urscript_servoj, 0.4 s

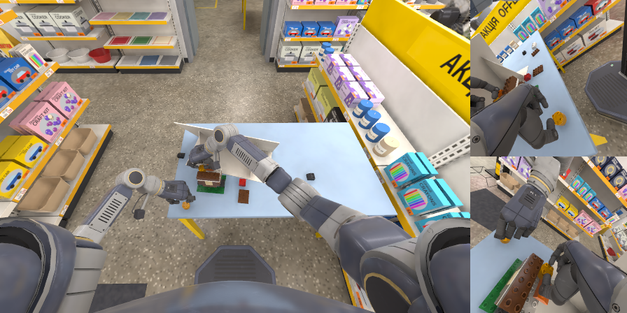R joints -13 43 -38 56 51 -66 -50, 475 145 872, 0 -1 -100, 4 100 -1, 11, tips 18 29 105, 18 65 108, 6 45 63, -10 43 56, -22 42 51. L joints 93 40 -107 92 75 -71 -80, 342 216 817, 0 0 -100, -12 99 0, 13, tips 17 -27 106, 17 -67 108, 6 -44 74, -10 -41 66, -22 -39 60. Torso joints 662. Base. Head 0 56. Camera 104 2 1511, 56 0 -83, 0 -100 0
servoj([-0.2229, 0.7449, -0.6547, 0.9784, 0.8984, -1.1588, -0.8667]) # right
rq_move(225) # right
set_thumb([0.018, 0.029, 0.105]) # right
set_index([0.018, 0.065, 0.108]) # right
set_middle([0.006, 0.045, 0.063]) # right
set_ring([-0.010, 0.043, 0.056]) # right
set_little([-0.022, 0.042, 0.051]) # right
servoj([1.6183, 0.6929, -1.8698, 1.6131, 1.3128, -1.2465, -1.4030]) # left
rq_move(221) # left
set_thumb([0.017, -0.027, 0.106]) # left
set_index([0.017, -0.067, 0.108]) # left
set_middle([0.006, -0.044, 0.074]) # left
set_ring([-0.010, -0.041, 0.066]) # left
set_little([-0.022, -0.039, 0.060]) # left
set_torso([0.662])
set_base([0.000, 0.000, 0.0000])
set_head([0.0010, 0.9766])

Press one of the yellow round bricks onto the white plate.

servoj([-0.1970, 0.7337, -0.6524, 1.0260, 0.8944, -1.1904, -0.8597]) # right
rq_move(239) # right
set_thumb([0.017, 0.032, 0.106]) # right
set_index([0.018, 0.062, 0.108]) # right
set_middle([0.006, 0.043, 0.074]) # right
set_ring([-0.010, 0.040, 0.066]) # right
set_little([-0.021, 0.039, 0.060]) # right
servoj([1.6215, 0.6927, -1.8728, 1.6139, 1.3121, -1.2454, -1.4040]) # left
set_index([0.017, -0.066, 0.108]) # left
set_little([-0.021, -0.039, 0.060]) # left
set_base([0.000, 0.000, -0.0003])
